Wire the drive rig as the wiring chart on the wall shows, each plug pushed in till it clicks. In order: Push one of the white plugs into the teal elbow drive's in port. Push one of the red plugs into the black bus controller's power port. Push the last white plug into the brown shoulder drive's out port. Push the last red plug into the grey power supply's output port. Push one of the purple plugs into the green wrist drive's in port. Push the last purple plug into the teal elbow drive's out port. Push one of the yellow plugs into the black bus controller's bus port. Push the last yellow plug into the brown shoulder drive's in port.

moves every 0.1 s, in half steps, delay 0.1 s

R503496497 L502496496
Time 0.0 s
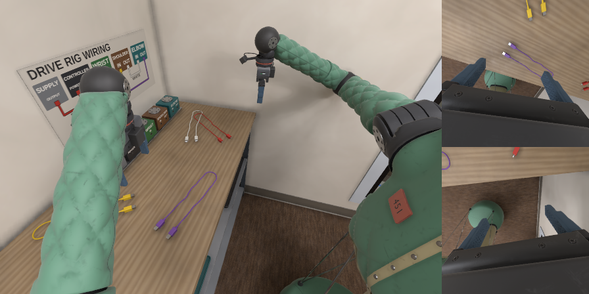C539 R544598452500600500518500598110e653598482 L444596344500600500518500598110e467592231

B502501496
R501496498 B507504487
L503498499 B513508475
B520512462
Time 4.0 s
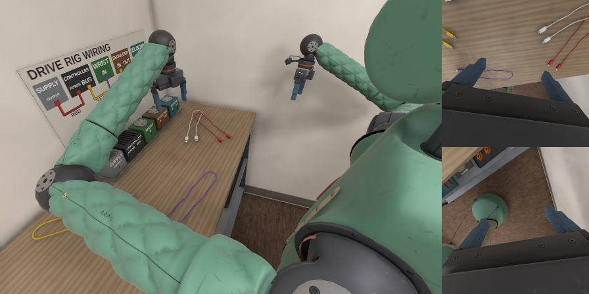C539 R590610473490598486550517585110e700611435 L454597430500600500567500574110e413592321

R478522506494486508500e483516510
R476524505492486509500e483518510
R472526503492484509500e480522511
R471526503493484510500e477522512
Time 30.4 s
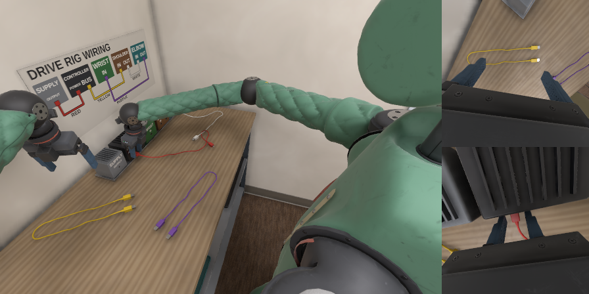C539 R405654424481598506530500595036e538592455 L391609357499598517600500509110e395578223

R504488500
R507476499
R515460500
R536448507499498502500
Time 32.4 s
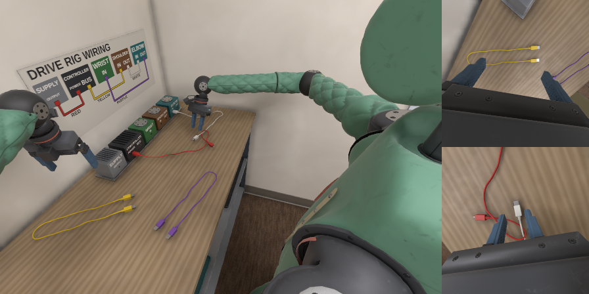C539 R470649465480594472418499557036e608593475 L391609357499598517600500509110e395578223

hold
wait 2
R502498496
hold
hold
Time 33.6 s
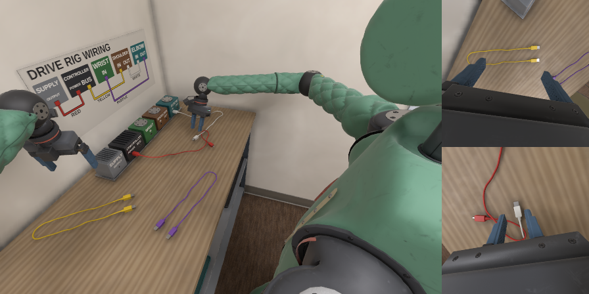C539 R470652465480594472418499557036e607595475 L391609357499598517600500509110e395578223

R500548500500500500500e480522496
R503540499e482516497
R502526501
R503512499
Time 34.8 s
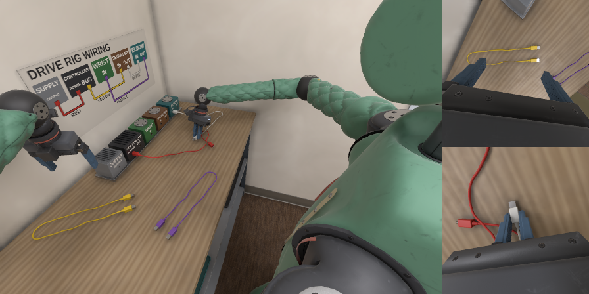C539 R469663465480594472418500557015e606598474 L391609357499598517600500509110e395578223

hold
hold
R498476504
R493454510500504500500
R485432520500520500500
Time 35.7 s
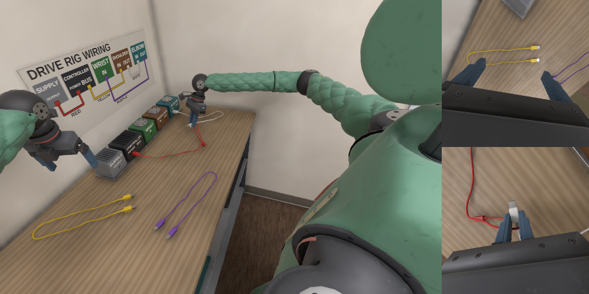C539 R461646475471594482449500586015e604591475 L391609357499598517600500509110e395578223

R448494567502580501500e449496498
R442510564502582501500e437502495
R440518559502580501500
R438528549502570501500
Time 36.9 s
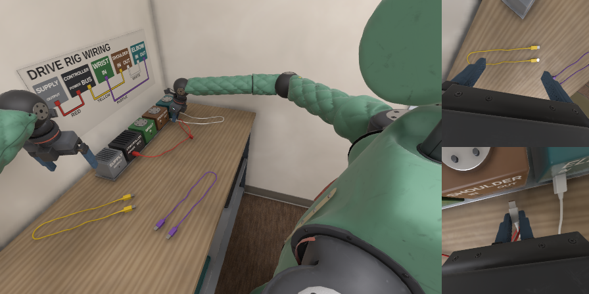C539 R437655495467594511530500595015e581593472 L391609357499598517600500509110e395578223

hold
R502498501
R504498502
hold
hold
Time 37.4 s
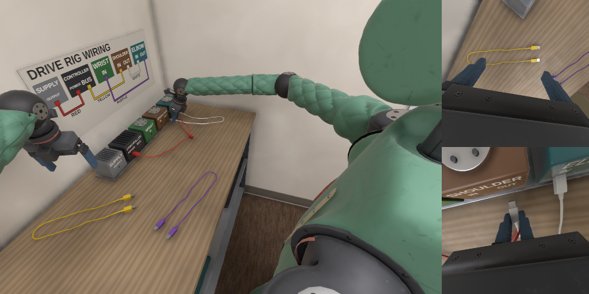C539 R437655496467594511530500595015e581594472 L391609357499598517600500509110e395578223

hold
R500498500
R496498500
R493496501e475498493
R492496503e468502493
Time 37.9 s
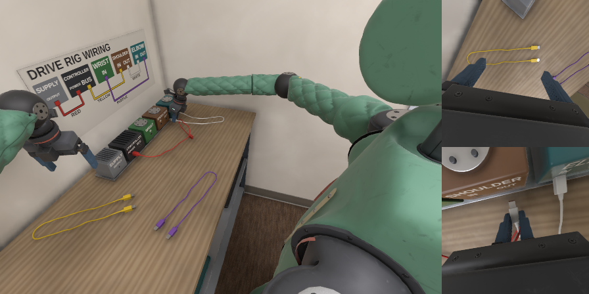C539 R436656496467594510530500595015e579593472 L391609357499598517600500509110e395578223

R492494503e471506492
R492496503
R492496503
R493496501
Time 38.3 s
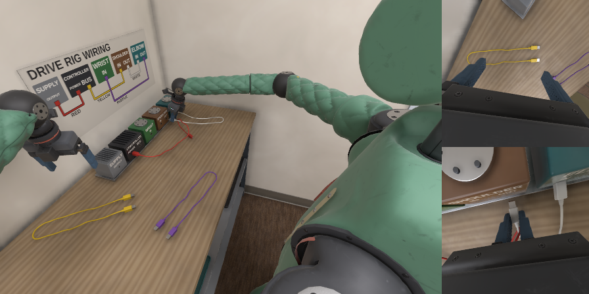C539 R434655497467594511530500595015e577593471 L391609357499598517600500509110e395578223

R492496503
R492496503
R492496503
R492496503
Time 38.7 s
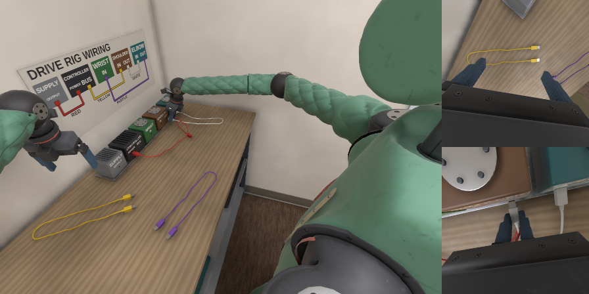C539 R431655497467594511530500595015e575593470 L391609357499598517600500509110e395578223

R492496503
R492498503
R490498504
R490498504
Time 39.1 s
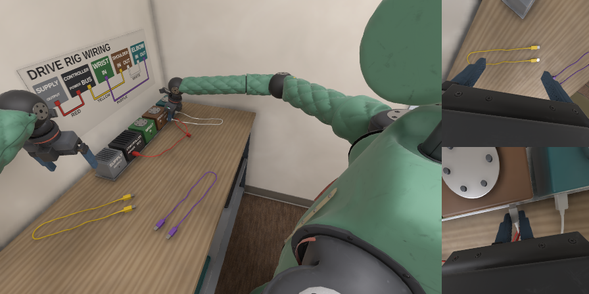C539 R429655498468594510530500595015e572593470 L391609357499598517600500509110e395578223

R490498504
R487498505501502503500
R489498506
R503498499500500500500
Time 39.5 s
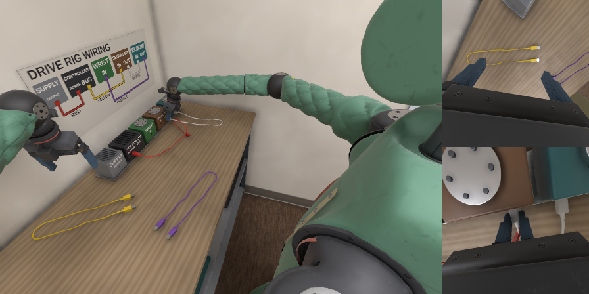C539 R428655498468594510531500595015e570593469 L391609357499598517600500509110e395578223

R502498501501500503500
hold
hold
hold
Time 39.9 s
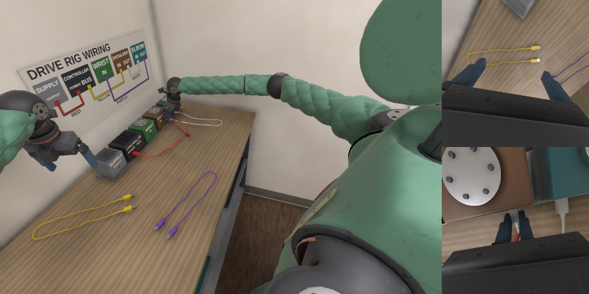C539 R428655498468594510531500595015e571593469 L391609357499598517600500509110e395578223

hold
R502496501501500503521
hold
hold
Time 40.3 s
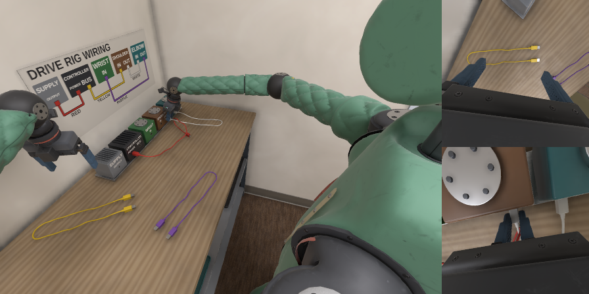C539 R428655498467594511531500595036e571593469 L391609357499598517600500509110e395578223

R505494498
R505492498
R507488499
R510478498
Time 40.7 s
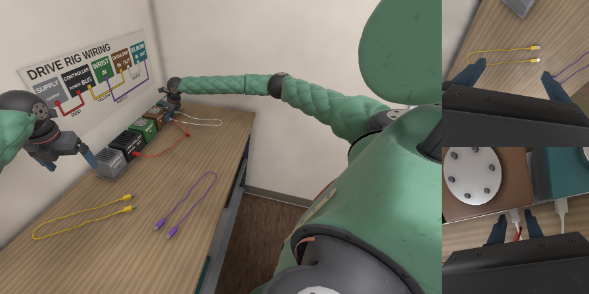C539 R428654498467594511531500595036e572593470 L391609357499598517600500509110e395578223

R515464496500498500500
R527454488500492500500
R536450481501482498500
R534462476499458497500
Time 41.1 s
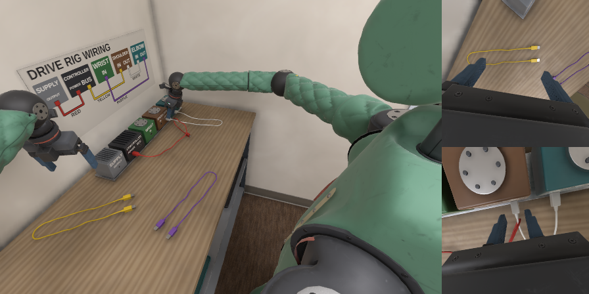C539 R433646496467594509525499597036e578590472 L391609357499598517600500509110e395578223

R530478476500436496500e502500501
R525492478500426496500e490504498
R524494480500424496500e484510496
R525496478500422496500e481512494
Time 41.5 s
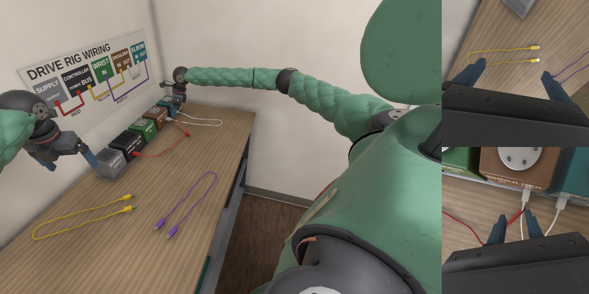C539 R438643491470595493474499597036e581589472 L391609357499598517600500509110e395578223

R527496477502422496500e476508494
R527498477503422497500e475506493
R527498477503424497500
R525500478503426497500
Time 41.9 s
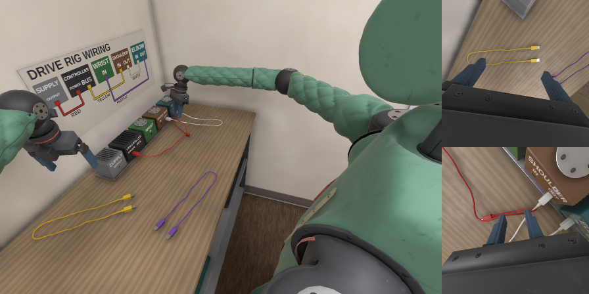C539 R444643486480596480426499567036e580590472 L391609357499598517600500509110e395578223

R525502478503424497500
R522504479503424497500e461504490
R522504479505422498500e463498491
R522504479504424500500e466496492
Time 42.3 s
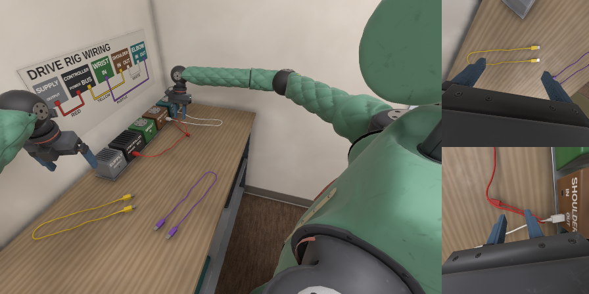C539 R448644482495597475401499517036e576589471 L391609357499598517600500509110e395578223

R522504479504422500500
R521504481504422500500
R521506481504424500500
R519508480504426502500e475500493
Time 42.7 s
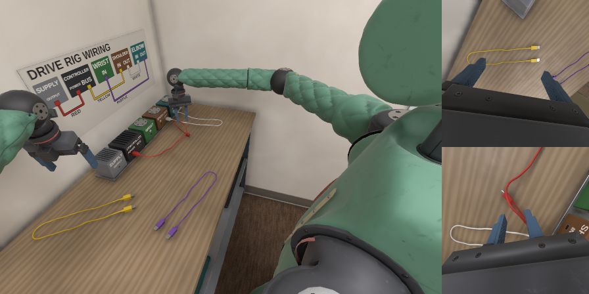C539 R452646478508598480408500460036e574589471 L391609357499598517600500509110e395578223

R518510477504428502500e481500494
R520510474504450502500e493502497
R521512472502476501500e496510498
R513504484500492500500
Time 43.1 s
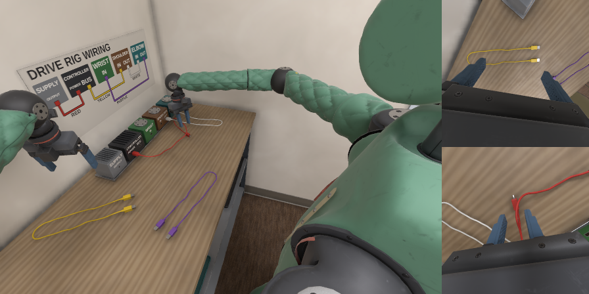C539 R456649472514598486429500429036e575588471 L391609357499598517600500509110e395578223

hold
hold
hold
R516500487500500500494
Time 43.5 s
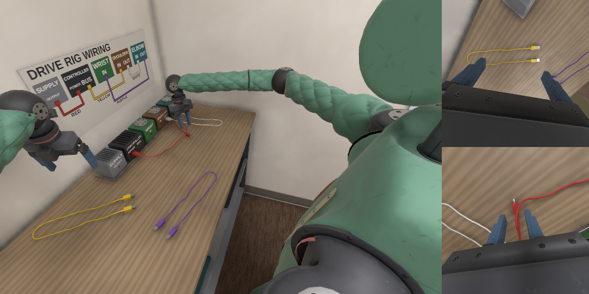C539 R456649472514598486430500429036e575588471 L391609357499598517600500509110e395578223

R529502473
R536504467499498502500
R533504468
R525518476498498499500
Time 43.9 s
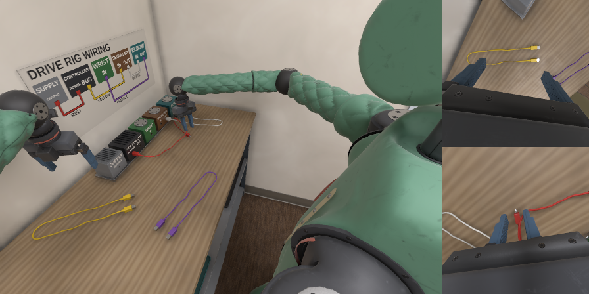C539 R462650466514598486430500428030e582590473 L391609357499598517600500509110e395578223

R516532483
R508542491500498500500
R504542500500498500500e485520494
R494536508
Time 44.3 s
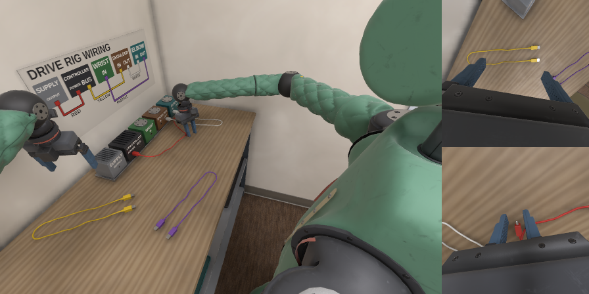C539 R464659464515598486432500427030e583593472 L391609357499598517600500509110e395578223

R485530515
R477516523
R472504529
R474498526
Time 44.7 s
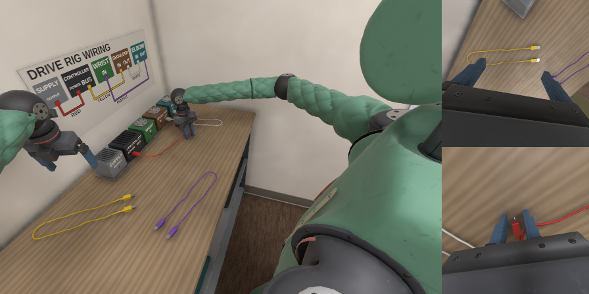C539 R459663468515598486432500427030e578595471 L391609357499598517600500509110e395578223

R481498518
R493496510
hold
hold
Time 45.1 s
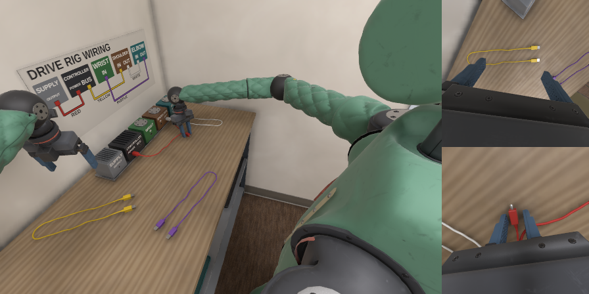C539 R456663471515598486432500427030e575595470 L391609357499598517600500509110e395577223

hold
R502498501500504500500
R503498503500508500470
hold
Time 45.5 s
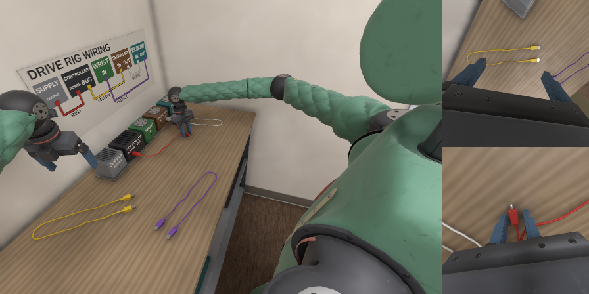C539 R456663471515598486430500429030e575595470 L391609357499598517600500509110e395578223

R504500502
hold
hold
hold
R518490493
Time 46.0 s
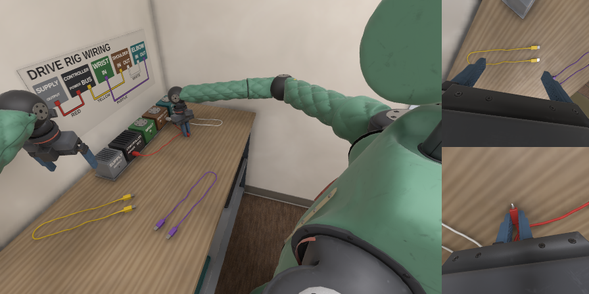C539 R456663471514598485429500429013e575596470 L391609357499598517600500509110e395578223

R537480485500502500500e519496506
R553470477500504500500e539490510
R563466470499506502500e547492511
R570470464500512500500e554498510
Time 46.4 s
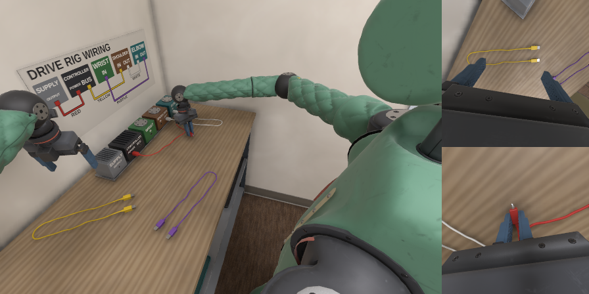C539 R464659468514598486428500431013e586593473 L391609357499598517600500509110e395578223

R572476459498516499500e555500508
R569482456498518499500e556500506
R567486455498520499500e557504505
R567490455498520499500e553504503
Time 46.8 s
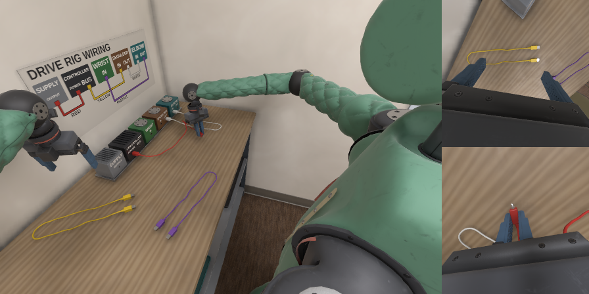C539 R479655459512598484420500440013e601592475 L391609357499598517600500509110e395578223

R567490455498518499500
R555490463500512500500
R543492471500508500500
R524494484
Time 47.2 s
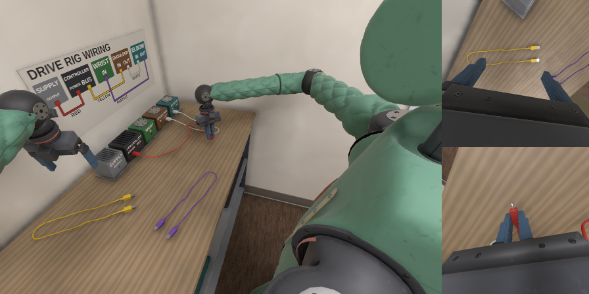C539 R491654450510598483414500449013e612591475 L391609357499598517600500509110e395578223

hold
hold
hold
hold
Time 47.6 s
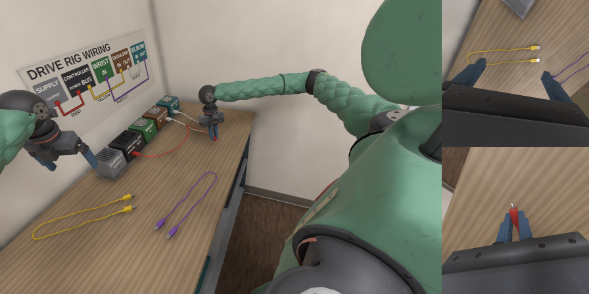C539 R493653449510598482413500450013e613591475 L391609357499598517600500509110e395578223

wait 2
R502496496
R493496480500504500500
R483494458500510500500
R473492436500524500500
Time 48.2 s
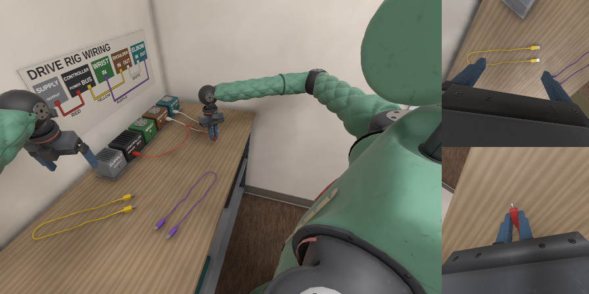C539 R492653446510598482412500452013e611592475 L391609357499598517600500509110e395578223

R469492426500538500500e455508498
R464492422499548502500e453506497
R458492421499552502500
R454494424497556501500
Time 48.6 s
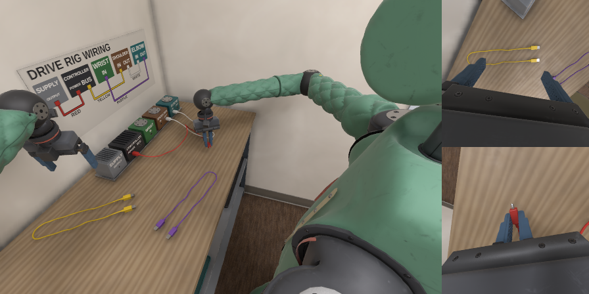C539 R485652431504598481402500479013e603593475 L391609357499598517600500509110e395578223

R449496426497556501500
R445496431500556500500
R442496432500554500500e430516490
R442496436499554502500e429512487
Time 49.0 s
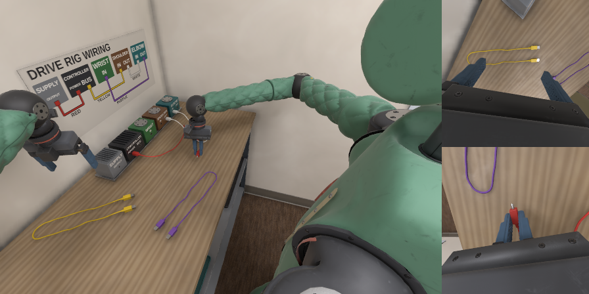C539 R473652416496598480402500520013e591596473 L391609357499598517600500509110e395578223

R439496439499554502500e426510486
R437498445500554500500e423514482
R436498447500554500500
R435500448499550502500
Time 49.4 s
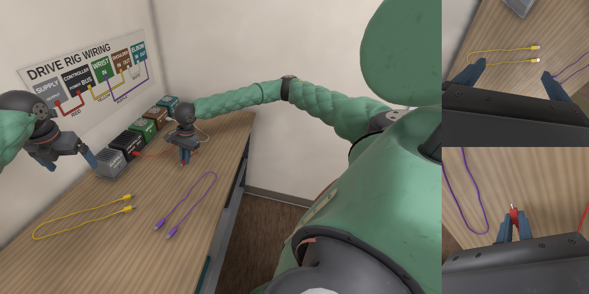C539 R459652403488598483418500557013e576598470 L391609357499598517600500509110e395578223

R436500451499542502500
R449498461500526500500
R466496472502512501500
R485496485
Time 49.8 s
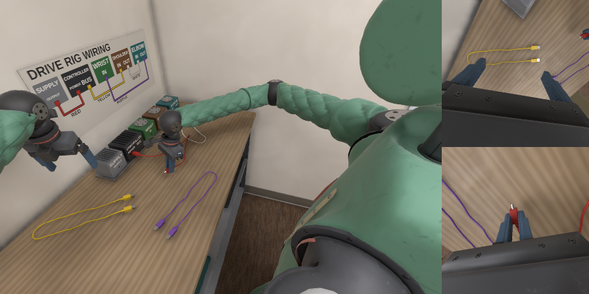C539 R446652394485598487435500576013e563600465 L391609357499598517600500509110e395578223

R496496494499502502500
hold
R504498502
hold
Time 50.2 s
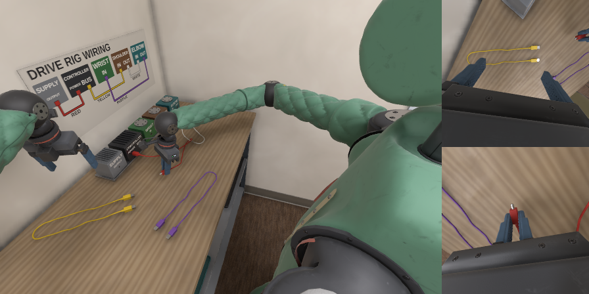C539 R445652392483598487436499577013e562601465 L391609357499598517600500509110e395578223

hold
hold
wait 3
R482498497500510500500
R459498495500522500500e456504481
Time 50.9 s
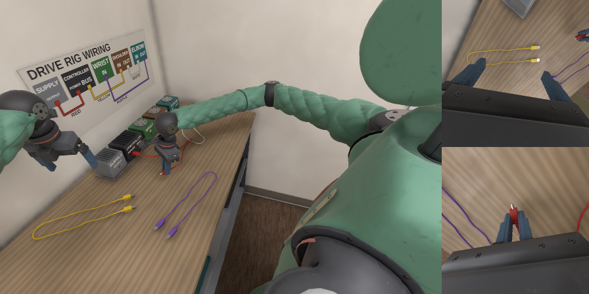C539 R443652392483598487438500578013e561601464 L391609357499598517600500509110e395578223

R439500496500544500500e441500475
R428498495500562500500e432508466
R425500496500570500500e429510463
R426502501502572501500
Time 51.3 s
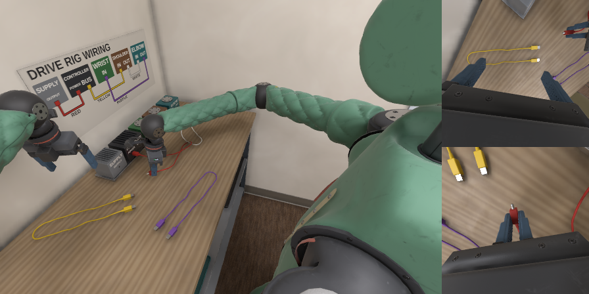C539 R429653391481598494473500596013e548601459 L391609357499598517600500509110e395578223

R427502508501572503500
R429504513501568503500
R431506518499556502500
R436506523500540500500
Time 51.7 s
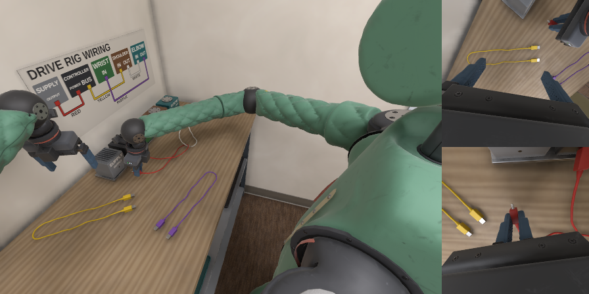C539 R413654394480598504522500598013e535603451 L391609357499598517600500509110e395578224

R449506522502522501500
R464502517
R482500512e480500485
hold
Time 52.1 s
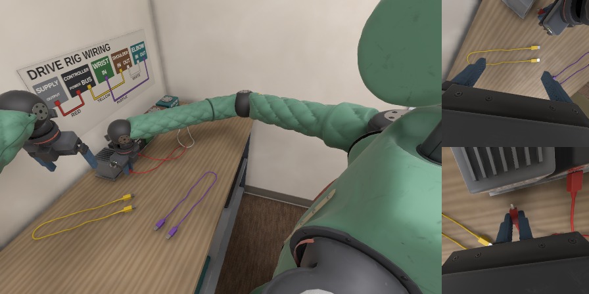C539 R404656398481598507531499595013e530603447 L391609357499598517600500509110e395577224

hold
hold
hold
R499496502
R497496507
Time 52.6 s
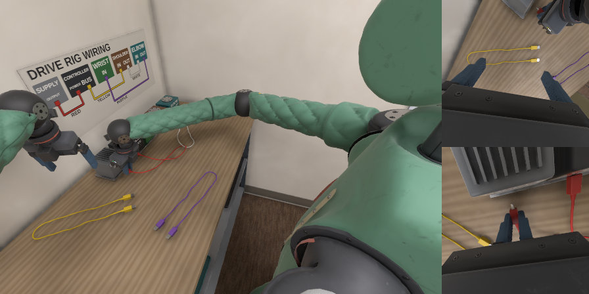C539 R404656398480598507531499595013e530602447 L391609357499598517600500509110e395577223

R496496509
R496496509
R495494507
R495494507
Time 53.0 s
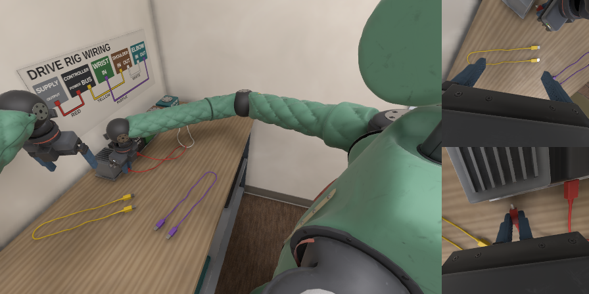C539 R402656399480598507531499595013e529602446 L391609357499598517600500509110e395577223

R495496507
R493498506
R494498504
R494496504
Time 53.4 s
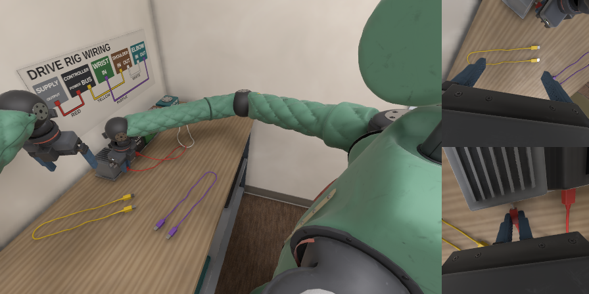C539 R400656401480598507531499595013e528602446 L391609357499598517600500509110e395577223

R494496504
R494496504
R495496502
R492494503499500502500
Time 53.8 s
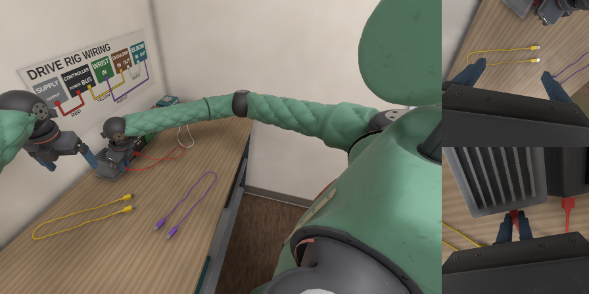C539 R399656401481598507531499595013e527602445 L391609357499598517600500509110e395577223

R490496502499500502500
R490496504
R487496505
R487496505
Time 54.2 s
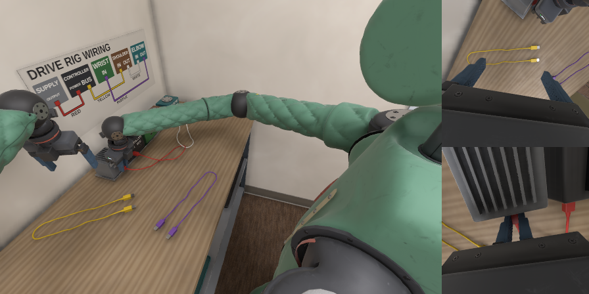C539 R397656402481598506531500595013e526602444 L391609357499598517600500509110e395577224

R502498501500500500500
R502496501501500503500
hold
hold
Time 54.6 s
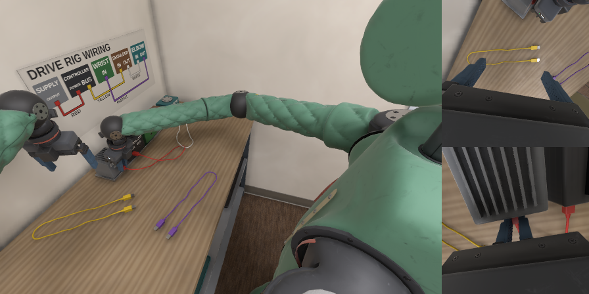C539 R397656402482598506531500595013e526602444 L391609357499598517600500509110e395578224

hold
hold
R502494501500500504523
hold
